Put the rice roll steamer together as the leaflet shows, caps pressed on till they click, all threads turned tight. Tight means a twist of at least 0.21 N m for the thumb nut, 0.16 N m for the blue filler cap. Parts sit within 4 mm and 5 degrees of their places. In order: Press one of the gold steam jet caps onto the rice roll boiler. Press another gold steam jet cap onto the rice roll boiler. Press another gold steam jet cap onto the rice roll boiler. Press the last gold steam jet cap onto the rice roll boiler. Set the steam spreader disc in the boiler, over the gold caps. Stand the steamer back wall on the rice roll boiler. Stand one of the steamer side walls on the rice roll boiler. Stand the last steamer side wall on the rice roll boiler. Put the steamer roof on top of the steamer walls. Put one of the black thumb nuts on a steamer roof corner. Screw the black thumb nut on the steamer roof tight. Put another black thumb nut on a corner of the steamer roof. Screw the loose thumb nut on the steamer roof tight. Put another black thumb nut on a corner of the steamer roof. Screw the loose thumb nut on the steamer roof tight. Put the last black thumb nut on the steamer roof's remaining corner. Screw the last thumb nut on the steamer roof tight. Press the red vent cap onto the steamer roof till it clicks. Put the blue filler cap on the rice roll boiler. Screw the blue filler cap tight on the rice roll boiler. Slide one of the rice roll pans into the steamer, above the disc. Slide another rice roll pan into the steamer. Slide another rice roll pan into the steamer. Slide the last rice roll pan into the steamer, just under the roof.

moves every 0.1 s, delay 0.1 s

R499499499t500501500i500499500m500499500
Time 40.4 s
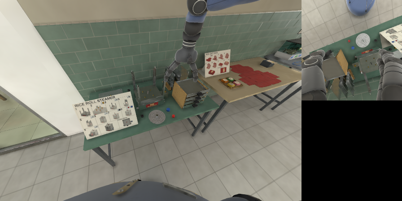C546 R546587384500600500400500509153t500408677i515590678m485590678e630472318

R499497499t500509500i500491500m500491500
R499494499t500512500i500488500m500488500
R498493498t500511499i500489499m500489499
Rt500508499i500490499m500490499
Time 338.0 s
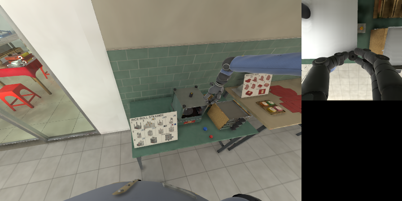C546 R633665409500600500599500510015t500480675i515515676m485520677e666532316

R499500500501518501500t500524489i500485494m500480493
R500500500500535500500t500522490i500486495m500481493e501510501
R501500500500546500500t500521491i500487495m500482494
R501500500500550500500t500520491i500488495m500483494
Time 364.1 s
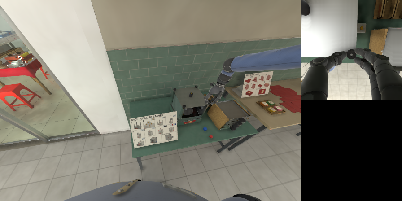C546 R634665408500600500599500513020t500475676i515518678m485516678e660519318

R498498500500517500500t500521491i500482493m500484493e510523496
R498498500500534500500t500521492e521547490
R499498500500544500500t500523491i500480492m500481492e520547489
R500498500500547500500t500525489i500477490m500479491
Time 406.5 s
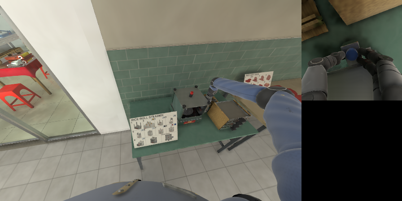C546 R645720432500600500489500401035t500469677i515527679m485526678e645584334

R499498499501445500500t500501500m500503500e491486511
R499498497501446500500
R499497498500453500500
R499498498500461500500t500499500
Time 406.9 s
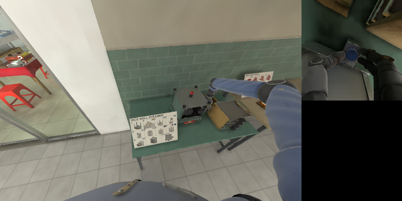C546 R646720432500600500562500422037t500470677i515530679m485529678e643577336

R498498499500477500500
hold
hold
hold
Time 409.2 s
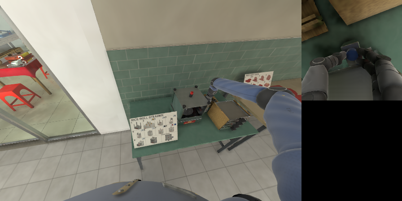C546 R645720432500600500472500404025t500474676i515522678m485521678e645584333

R499497498500516500500
hold
Rt500516494i500487495m500489496
Rt500517494i500486495
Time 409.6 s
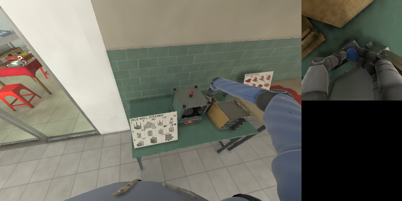C546 R645720432500600501452501412025t500474676i515522678m485521678e645587332

Rt500509497i500493498m500494498
R499497498499498500500t500501500i500499500m500499500
R500497498499497500500t500499500i500501500m500501500
R500497498500497500500t500498500i500503500m500503500
R500498498500488500500t500497500i500504500m500504500
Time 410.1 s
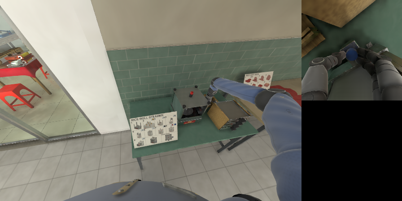C546 R646720432500600500454500411029t500472677i515524679m485523678e644586333

R499498498500471499500t500497500m500504500
R498498499501457500500t500497500i500503500
R498498499501450500500t500500499i500503500m500503500e493488510
R499498498500447500500t500501500
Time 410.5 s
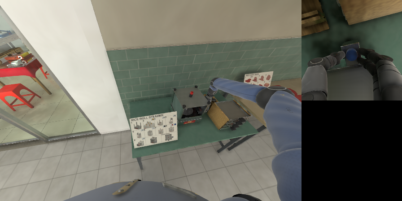C546 R646720432500600500499500400037t500468677i515527679m485527678e645584334

R498497499500446500500t500501500m500502500
R499498499500449500500i500501499
R499498498501455500500
R499497499501469500500
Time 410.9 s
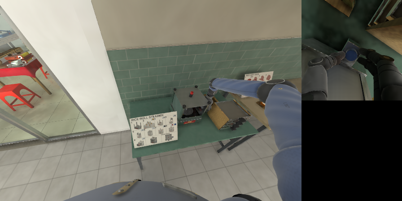C546 R646720432500600500568500427038t500469677i515529678m485529678e643576337

R500498498500486500500
hold
R499498498
hold
Rt500505500i500496500m500495500
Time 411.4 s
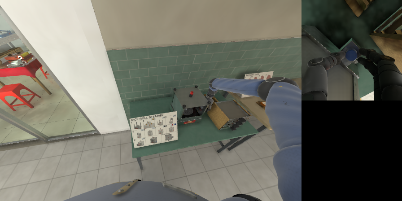C546 R646720432500600500581500442038t500469677i515530678m485529678e642574338

hold
Rt500501500i500496500m500495500
Rt500499500i500496501m500495500
Ri500496501m500495500
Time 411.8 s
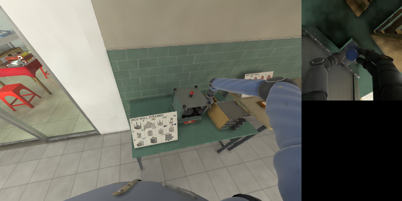C546 R646720432500600500581500442031t500471677i515525678m485524678e643574338

Ri500495500m500495500
Ri500494500m500494500
Ri500494500m500499500
Rt500505499i500497499m500497499
Rt500514495i500492496m500491496
Rt500518494i500489495m500488495
Rt500516495
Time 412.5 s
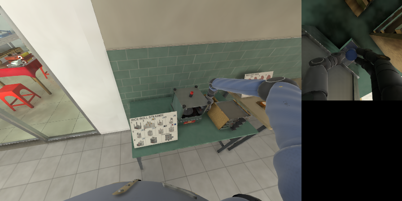C546 R646720432500600500581500442026t500472676i515521678m485519678e642574338

R499498499500510500500i500488496m500488496
R499498499500528500500
R499497499500544500500
R499498499500552499500t500516495i500487496m500487496
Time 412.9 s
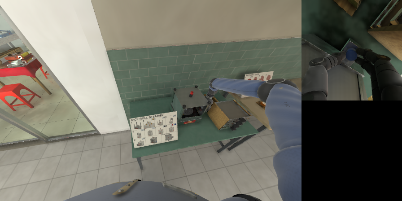C546 R646720432500600500563500422025t500472676i515520678m485519678e643576337

R499497499500555499500t500518494i500486495m500485495
R499497499500556500500t500520493i500484494m500483494
R500497499500553500500t500521492i500483493m500482493
R500497499500546500500
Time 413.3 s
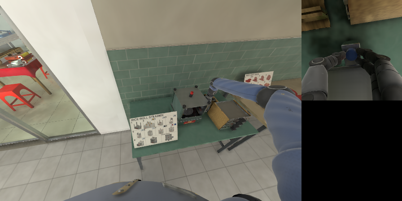C546 R646720432500600500489500401025t500473676i515520678m485519678e645583334

R500497499500533500500
R500497499500515500500
hold
hold
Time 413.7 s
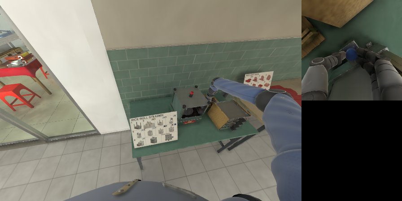C546 R645720432500600500452500412025t500473676i515520678m485519678e645587333

Rt500516495i500487496m500487495
R500497499500498499500t500505499i500496499m500495499
R500497499500496499500t500499500i500501500m500501500
R500497499501493499500t500498500i500502500m500502500
R500498499501479500500t500497499i500503499m500503499
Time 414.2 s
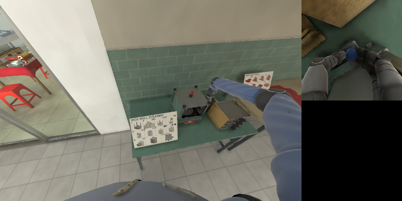C546 R646720432500600500455500411028t500471677i515522679m485521679e645587333

R500498498500463500500t500496499i500503499m500503499e492491508
R500497499500451500500t500496500i500506500m500509500
R499497499500447499500t500498501m500508500
R499498499500446499500t500502501m500505500
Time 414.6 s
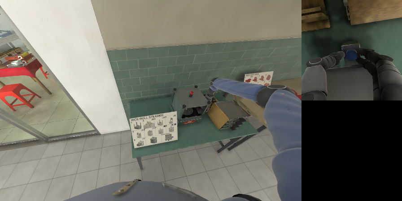C546 R646720432500600500509500400038t500467676i515527678m485528678e644582335

R498498498500447500500t500502500m500501500
R498497498500452500500m500499500
R499498498501460500500
R499498498500477500500
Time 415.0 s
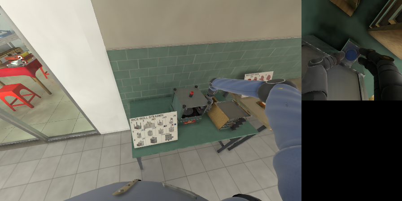C546 R646720432501600500573499431038t500469676i515529678m485530678e643576337

R500498498500492500500
hold
hold
Rt500504500i500495500m500496500
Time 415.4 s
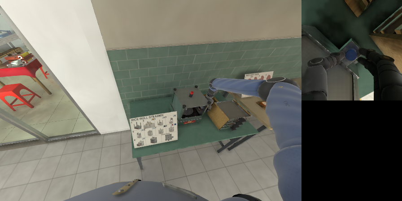C546 R646720432500600500581500442038t500469676i515529678m485530678e643574338

Ri500494500m500495500
Rt500499500m500495500
Rt500499500i500494500m500495500
Ri500494500m500495500
Ri500494500m500495500
Ri500499500m500495500
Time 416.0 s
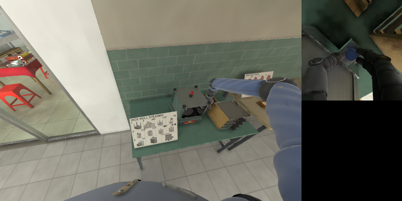C546 R646720432500600500581500442030t500469677i515521679m485522678e643574338

Ri500500499m500495500
Rt500504499i500495498m500497499
Rt500512497i500489497m500492497
R498498499500503500500t500516495i500486495m500489495
R498498499500519500500
R498498499500536500500t500515495i500486495m500488496
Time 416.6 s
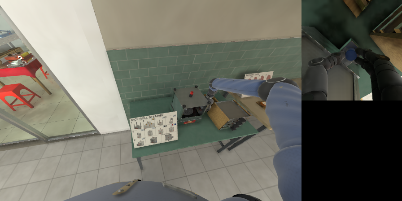C546 R646720432501600500579500438026t500471676i515519678m485519678e643574338

R498497499500549500500t500517494i500485495m500487495
R499497500500554500500t500519493i500483494m500485494
R499497500500556500500t500521492i500482493m500483493
R499497500500556500500t500520493
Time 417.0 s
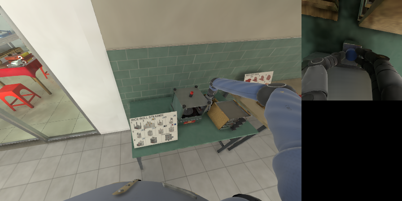C546 R646720432500600500520500402025t500472676i515519678m485519678e644580335

R499497500501550500500i500481493
R500497500501541500500e496512500
R500497500500525500500
hold
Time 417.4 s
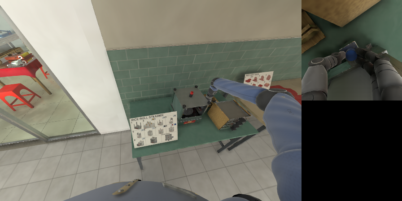C546 R646720432500600500455500411025t500472676i515519678m485519678e645586333

hold
hold
R499498499500500500500
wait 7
R499497500501499500500t500514496i500487496m500488496
